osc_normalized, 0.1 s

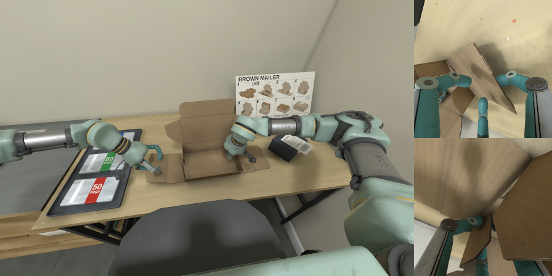R 492 -175 14, 32 1 -95, -4 100 0, 2, tips 0 -10 143, 0 4 143, -13 3 146. L 450 151 36, 1 -52 -85, -1 85 -52, 44, tips 0 30 133, 26 -15 133, -26 -15 133. Base. Camera 103 -10 532, 69 -9 -72, -13 -99 0

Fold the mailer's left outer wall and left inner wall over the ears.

[0.000, 0.000, 0.000, 0.000, 0.000, 0.000, 1.00, 0.000, 0.000, 0.000, 0.000, 0.000, 0.000, 0.000, 0.000, 0.000, -0.001, -0.019, 0.015, 0.030, -0.005, 0.000, 0.37, 0.000, 0.000, 0.000, 0.000, 0.000, 0.000, 0.000, 0.000, 0.000, 0.000, 0.000, 0.000]
